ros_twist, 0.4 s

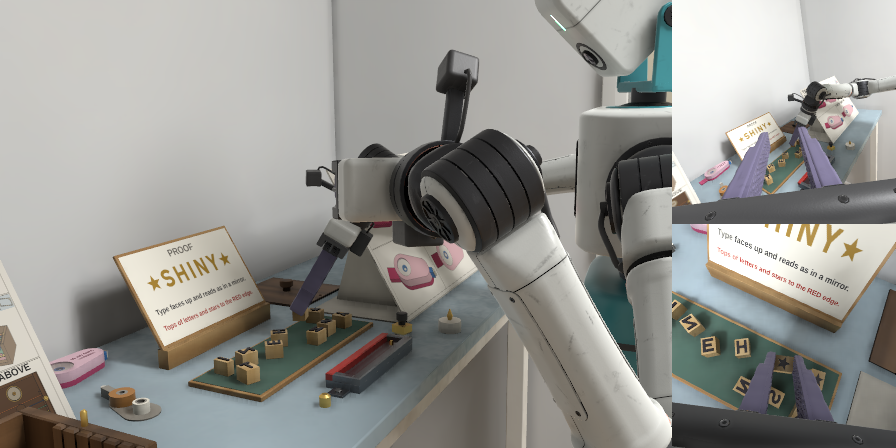R 577 -2 59, 50 12 -86, 24 -97 1, 25. L 317 352 303, 60 -79 -10, -80 -60 -3, 40. Base. Camera 65 996 391, 40 -90 -18, -91 -40 -3

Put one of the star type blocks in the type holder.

right_twist: {linear: {x: -0.120, y: 0.125, z: 0.054}, angular: {x: -0.10, y: 0.20, z: 1.15}}
right_gripper: {position: 0.000}
left_twist: {linear: {x: 0.000, y: 0.000, z: 0.000}, angular: {x: 0.00, y: 0.00, z: 0.00}}
left_gripper: {position: 0.040}
cmd_vel: {linear: {x: 0.000, y: 0.000}, angular: {z: 0.000}}
